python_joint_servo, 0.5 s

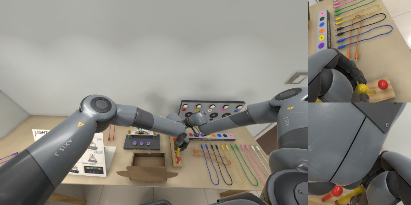R joints 76 72 -128 100 21 12 46, 501 -236 123, 3 0 -100, 44 90 1, 10, tips 16 33 123, 25 60 124, 6 58 124, -14 42 56. L joints 92 2 -106 78 106 -38 3, 384 -208 147, -21 31 -93, -4 95 32, 12, tips 16 -31 123, 25 -62 124, 6 -59 124, -14 -43 57. Torso joints 819. Base. Camera 133 -15 781, 73 -13 -67, -17 -99 0
right.servo_j([1.322, 1.250, -2.227, 1.749, 0.370, 0.205, 0.807])
right.gripper.move(0.010)
right.move_thumb(0.016, 0.033, 0.123)
right.move_index(0.025, 0.060, 0.124)
right.move_middle(0.006, 0.058, 0.124)
right.move_ring(-0.014, 0.042, 0.056)
left.servo_j([1.610, 0.030, -1.857, 1.370, 1.858, -0.660, 0.047])
left.gripper.move(0.012)
left.move_thumb(0.016, -0.031, 0.123)
left.move_index(0.025, -0.062, 0.124)
left.move_middle(0.006, -0.059, 0.124)
left.move_ring(-0.014, -0.043, 0.057)
torso.move(0.819)
base.move(0.000, 0.000, 0.000)

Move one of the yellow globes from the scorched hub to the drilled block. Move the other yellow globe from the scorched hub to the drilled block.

right.servo_j([1.326, 1.252, -2.230, 1.751, 0.369, 0.205, 0.809])
right.gripper.move(0.000)
right.move_thumb(0.019, 0.048, 0.118)
right.move_index(0.024, 0.047, 0.119)
right.move_middle(0.006, 0.055, 0.123)
right.move_ring(-0.013, 0.043, 0.056)
left.servo_j([1.657, 0.059, -1.888, 1.480, 1.764, -0.570, -0.101])
left.gripper.move(0.000)
left.move_thumb(0.020, -0.052, 0.116)
left.move_index(0.024, -0.044, 0.118)
left.move_middle(0.006, -0.054, 0.122)
left.move_ring(-0.013, -0.043, 0.057)
torso.move(0.818)
